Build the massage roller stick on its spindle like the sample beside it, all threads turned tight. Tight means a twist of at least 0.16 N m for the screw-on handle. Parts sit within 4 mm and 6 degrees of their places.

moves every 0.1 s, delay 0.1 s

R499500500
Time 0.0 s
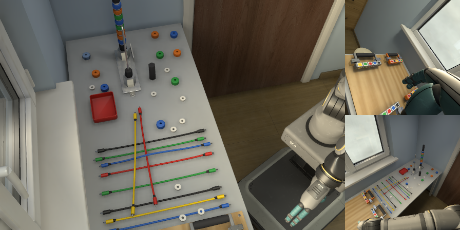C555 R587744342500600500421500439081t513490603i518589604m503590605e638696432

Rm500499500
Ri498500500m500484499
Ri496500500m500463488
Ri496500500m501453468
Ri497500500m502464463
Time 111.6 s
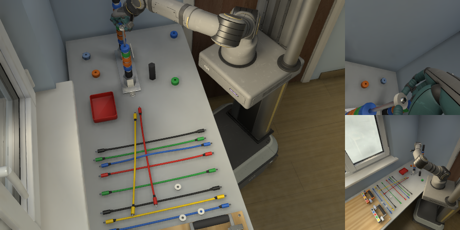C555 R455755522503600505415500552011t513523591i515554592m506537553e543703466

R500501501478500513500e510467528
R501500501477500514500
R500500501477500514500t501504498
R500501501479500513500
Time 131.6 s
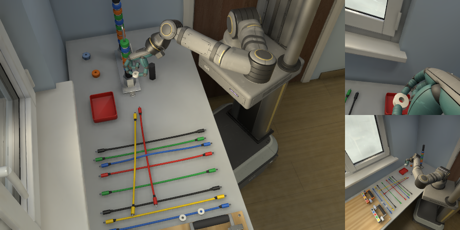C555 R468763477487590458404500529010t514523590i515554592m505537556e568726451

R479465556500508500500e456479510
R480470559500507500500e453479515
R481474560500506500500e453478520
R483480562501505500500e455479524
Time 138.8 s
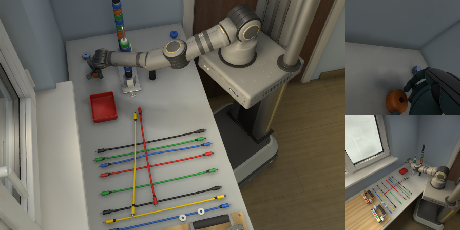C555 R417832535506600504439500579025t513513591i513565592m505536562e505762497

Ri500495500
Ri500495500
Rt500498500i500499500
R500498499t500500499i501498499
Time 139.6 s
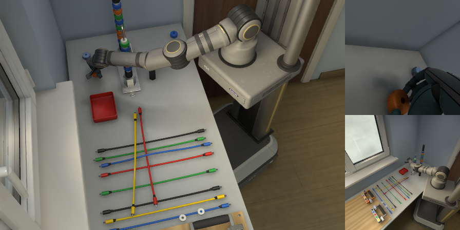C555 R417829533505600504438500579018t514517590i514558591m505537560e506760495

R511441484t501505499i501493498e511471463
R513438488m500500497e512471468
R514437492m500500497
R515437495
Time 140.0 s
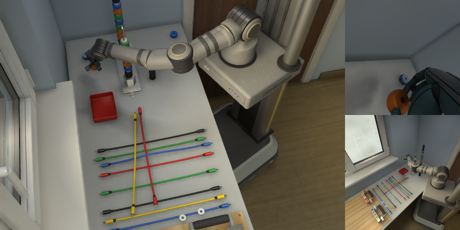C555 R420809527505600504438500578017t514518591i514558592m505537557e509750481

R516437497500499499500
R517437498t499504498m500501498e511469486
R518437498e514471487
R519438499501499499500e514472489
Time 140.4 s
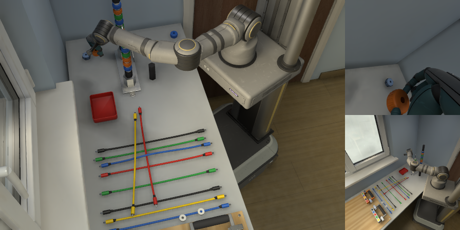C555 R426785526505600504437500577017t514518591i514558592m505537554e514737474

R521439499501498499500e516470490
R524440500500496500500e517470491
R528442499500494500500
R533445498500492500500
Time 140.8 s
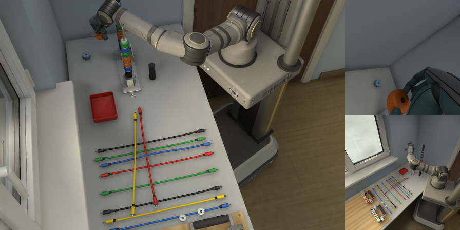C555 R434762525505600505435500576017t514518591i514559592m505538553e520726470

R540454496500488499500
R545467495500485499500
R538489494500486499500e535483486
R526506495500489499500
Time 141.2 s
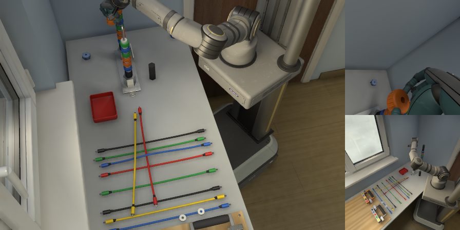C555 R448744524504600505424500565017t514518591i514559592m505538553e532713465

R512511497
hold
hold
hold
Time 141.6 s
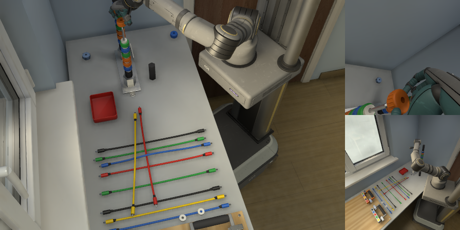C555 R455746522504600506418500558017t514518591i514559592m505538553e539712462

hold
hold
hold
R499500500
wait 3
R500502501
R500503501
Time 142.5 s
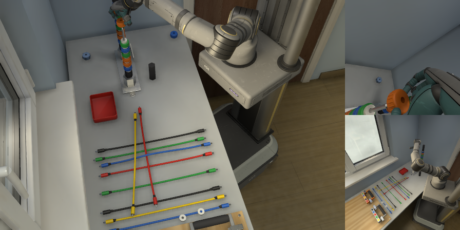C555 R455746522504600506418500558017t514518591i514559592m505538553e539712462

R499505501
R499506500
R499507500
R500508500
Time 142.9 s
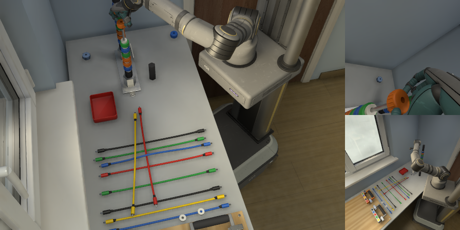C555 R455748523505600506418500558017t514518591i514559592m505538553e539712462

R500512500
R500515500499500501500
R500511501492500506500
R500505501485500511500e507481508
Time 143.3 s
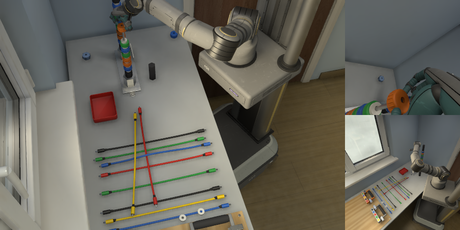C555 R455753522503600505418500558017t514518591i514559592m505538553e539713461

R500501502480500515500e508473513
R500500501478500516500
R500500501477500516500
R501501501479500514500
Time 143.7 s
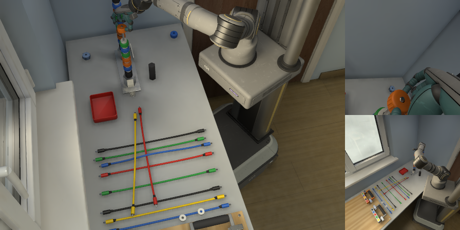C555 R454754522487598483418500558017t514518591i514559592m505538553e542704466

R500503501
R499506500497500502500
R499514500502500499500
R500521500e494507497
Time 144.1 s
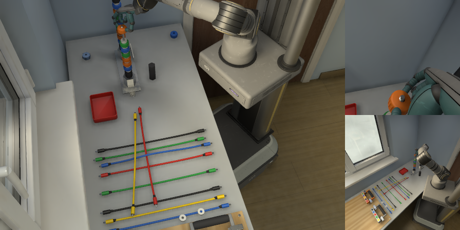C555 R454755522476591466418500558017t514518591i514559592m505538553e543696471

R500524500
R500523500t500503499i501494497
R499517500t500501500i500498500
R499511500t500499500i500501500
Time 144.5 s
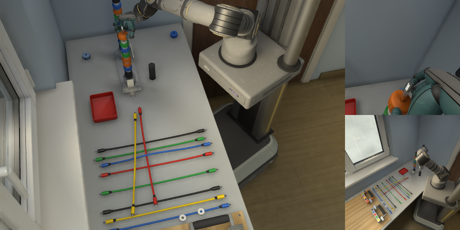C555 R454764522476591467418500558017t514518591i514559592m505538553e541698471

Rt500498500i500501500
R500502500t500498500i500502500
Rt500497500i500502500
Rt499494500i499507500m500500501
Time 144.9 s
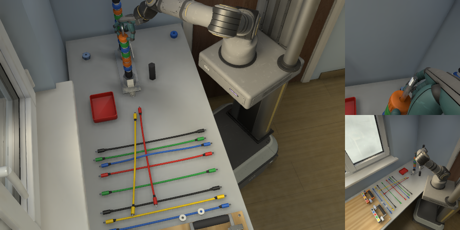C555 R454766522476591467418500558021t514516591i514561592m505538553e540699471

Rt497493500i499508499m500499505
Rt498496500m500500505
Rt500499499m500500505
R501499501t501500500m500500505
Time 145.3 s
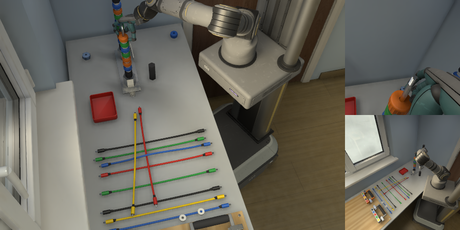C555 R454766522476591467418500558030t512510591i513568592m505537557e540699471

R507497508t501500500
R515494514500498500500t500503500i500497500
R526490513500493500500t501505500i501495500m500500501
R535486504500488500500
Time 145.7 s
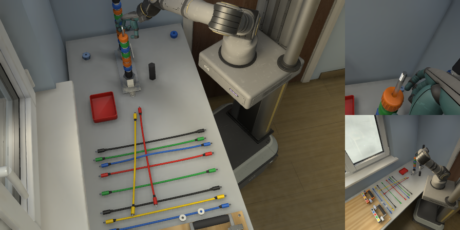C555 R458764525477591467418500557028t513511591i513568591m505537562e541697472

R537486484499480500500t500502500i500499500e526489500
R533489464499474500500t500504499i500497499m500500498
R524496448499471499500t500500499i500499500m500500501
R515501438499470499500i500497500m500499500
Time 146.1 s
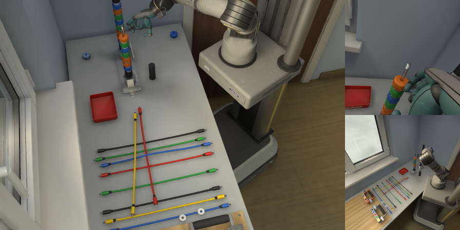C555 R471760517486591461406499533022t513516590i513564591m505537561e549693472

R508507434499471499500t500499500i500500501m500500501
R506511432499473500500i500498500
R506516433499476500500i500501500
R508518434499478500500
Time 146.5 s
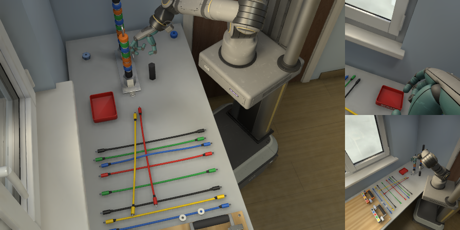C555 R475762496499591459400500502022t513515590i514563592m505537562e558693471

R510521436499480500500e510505493
R513523437499482500500e509508491
R515526438499484500500e509510490
R517528439499485500500e509511490
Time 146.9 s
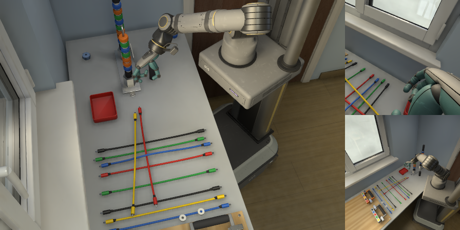C555 R480771468511591459404500472022t513515590i514563591m505537562e562694468

R519529441499487500500e510513488
R521530443500488500500e511514487
R523531445500490500500e511516487
R524532445500490500500e512519487
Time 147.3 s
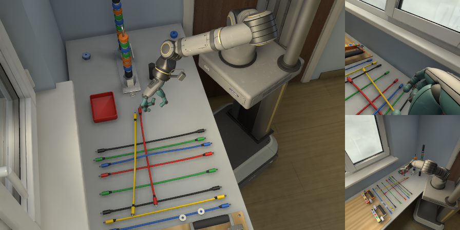C555 R488782446518591462410500456022t513515590i514563591m505537562e566699464

R525532446499491499500e512521487
R526533447499492499500e512523487
R527533447499492500500e512524487
R527534448499493500500e511526487
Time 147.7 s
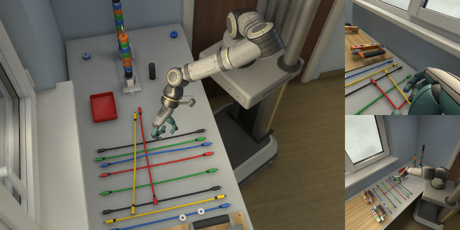C555 R497794425523590464416500446022t513515590i514563591m505537562e570707459

R528534449499493500500
R528535450499494500500
R529535450500494500500
R529535450500494500500
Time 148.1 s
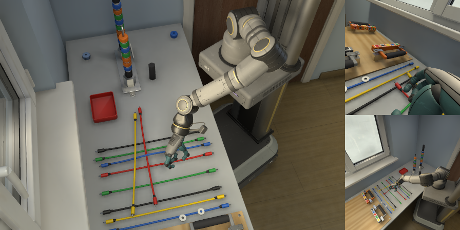C555 R507806408526590465420500440022t513515590i514563591m505537562e574717455

R529535451499495500500
R528535454499495500500
R525532460499496500500
R519527469500497500500
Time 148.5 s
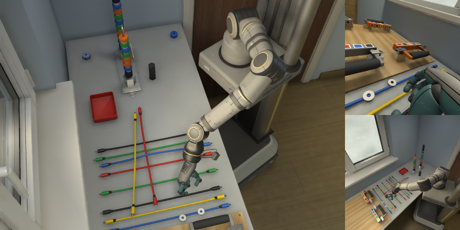C555 R520821387529590468425500433022t513515590i514563591m505537562e575728452

R511516482
R504506493
hold
hold
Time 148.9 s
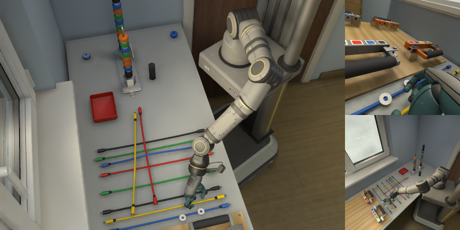C555 R524827381530590468427500432022t513515590i514563591m505537562e574734450

hold
hold
hold
R499498500
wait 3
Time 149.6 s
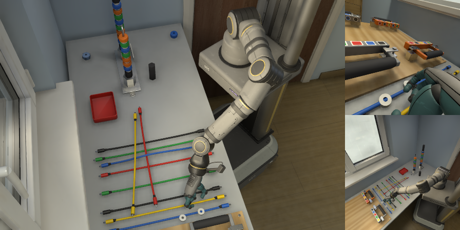C555 R524827381530590468427500432022t513515590i514563591m505537562e574734450

R504508493
R508516485
R508520484
R505517488t500502500i500497500
R503513494t501504500i501495500
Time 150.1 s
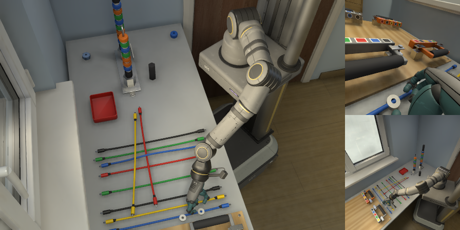C555 R526832376530590468427500432022t513515590i514563591m505537562e573738450

R501509498
Rt501504500i501495500
Ri500495500
Ri500495500
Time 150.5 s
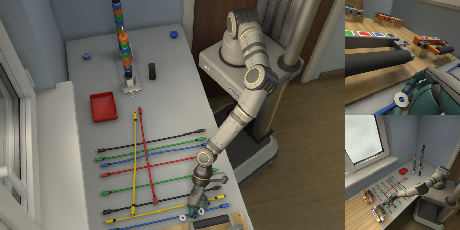C555 R527835375530590468427500432016t514519590i514558591m505537562e572742450

Rt500502500i500495500
Rt500503500i501495500
R499499501t499500500i500499500
R497492507500501500500t500502499i501498499m500500499
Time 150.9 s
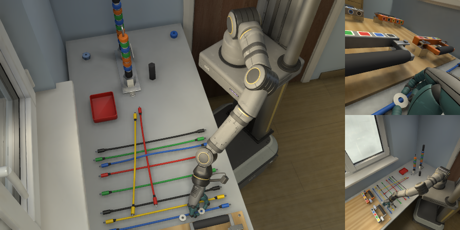C555 R527835375530590468427500432012t515521590i515554592m505537562e572742450

R493483515500502500500t500504499i500497498m500500497
R487472528500504500500t500502499i500498498
R482466540500506500500t500502500i500497499m500500497
R478463548500508500500m500500497
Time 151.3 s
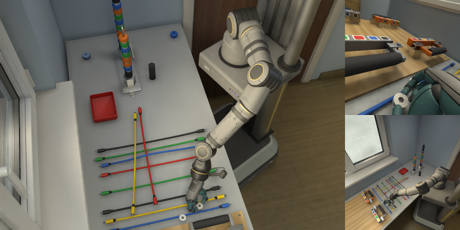C555 R524830380529590467425500434010t514522590i515554591m505537560e575737450

R476463551500508500500t500502499e512468508
R475463552500508500500t501503498i501495498m500500498
R475463553500508500500m500500498
R474464554500509499500t500503499i501494498m500500498
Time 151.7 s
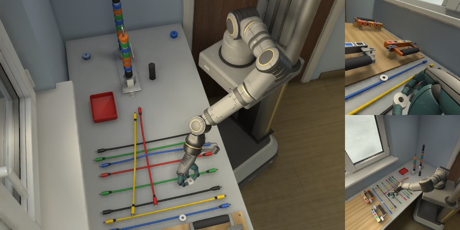C555 R516816398525590464419499442010t514523590i515554592m505537557e579724453

R474464553501509499500t500504498i501493497m500500498
R473464553501508500500m500500498
R473463553501508500500t500504498
R473463553500508500500m500501498
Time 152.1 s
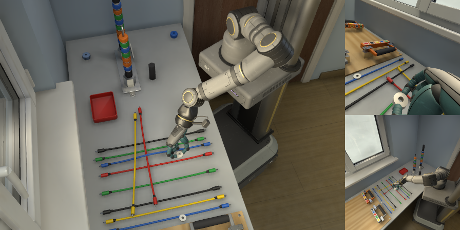C555 R506803418521590462413500452010t515523590i515554592m506537554e578712457

R473463552500509499500
R472464551500509500500e488474517
R472464551500509500500e488476517
R472464551500509500500e488478517
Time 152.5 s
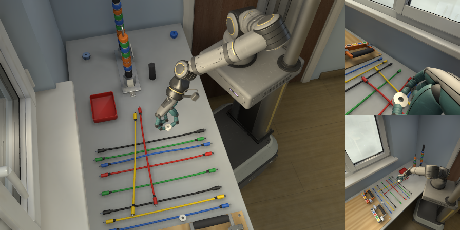C555 R496789437516590460408500462010t515523590i515554592m506538553e574701463

R472463551500509500500e488479517
R472463550501509500500e488483516
R471464551501509500500e487486514
R471465551500510500500e486489512
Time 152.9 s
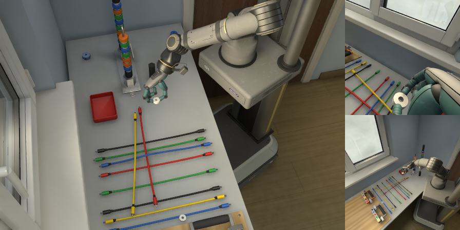C555 R486775457511590458404499473010t515523590i515554592m506538553e569693470

R471465552500511500500t500503499i501494498e484492510
R472466552500512500500t500501499i501496498m500500501e483493508
R472467552501512500500t499500499m500499502e481494508
R472469553500513500500t500501499m500499503e479495509
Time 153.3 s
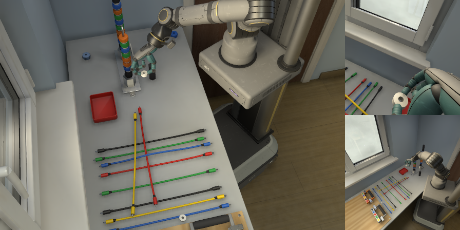C555 R475762476506590457401500486010t515523591i515554592m506538553e564689474

R472471555500515500500
R473474557500517500500i500497499m500500502
R474477558500518500500t499501499
R475483559500520500500
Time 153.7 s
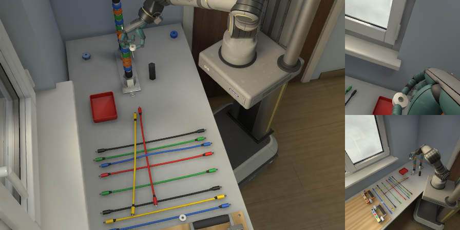C555 R465751497498590456400500505010t515523591i515553592m505537556e555687478

R476490557501521500500t500502499i501496498e473501509
R481501545501518500500i501495498m500500499e477504506
R487510530501513500500t500503499e482504504
R494510515i501494498m500500498e491503502
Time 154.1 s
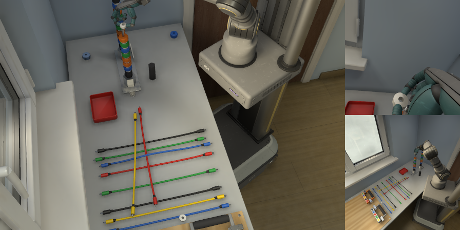C555 R456746518487590458405500530010t515523590i515554592m505537556e545687482

Rt500502499i501496498
Rt500501499m500501500
Rm500500501
Ri500496499m500500502
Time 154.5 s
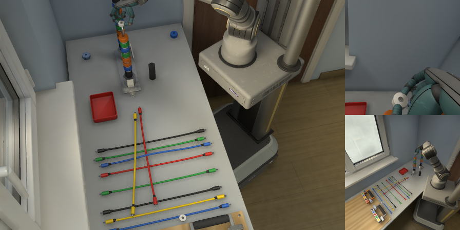C555 R454749522485590460406500535010t515523591i515554592m506537554e543688483

R499500500
hold
R499501500
R500502501
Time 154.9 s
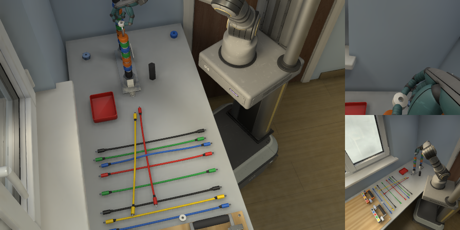C555 R454749522485590460406500535010t515523590i515554592m505537556e543688483

R500504501
R500505501
R500506500
R500507500
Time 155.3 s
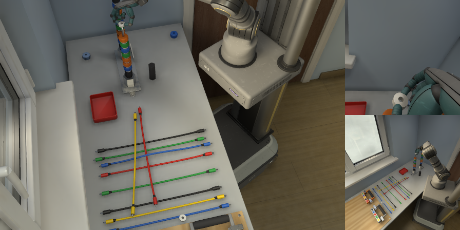C555 R455750522485590460406500535010t515523590i515554592m505537556e543688483

R500512500
R499519500
R499523500
R500524500
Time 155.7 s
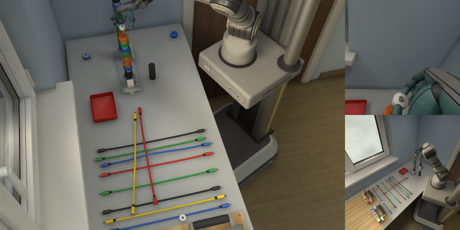C555 R455755522485590460406500535010t515523590i515554592m505537556e541688484

R500520500t500501500i500498499
R500514500t499500500i500499500
R500508500t500499500i500501500
Rt500498500i500502500
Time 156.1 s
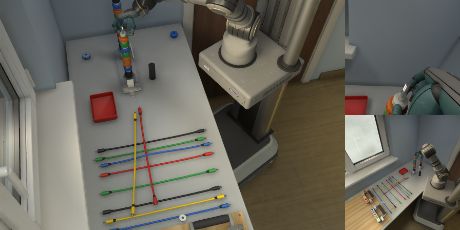C555 R455762522485590460406500535011t515523591i514554592m505537556e539689485

R499501500t500497500i500502499
Rt500496500i500503499
Rt499493500i499508500m500500502
Rt499496500i499507500m500499504
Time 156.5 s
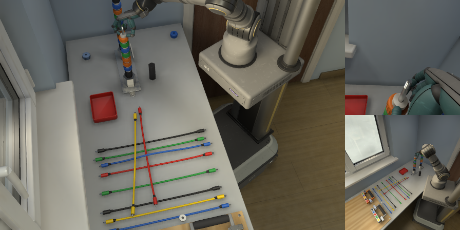C555 R455763522485590460406500535014t514520591i514556592m505537556e538689485

Rm500500504
R500500500m500500504
hold
hold
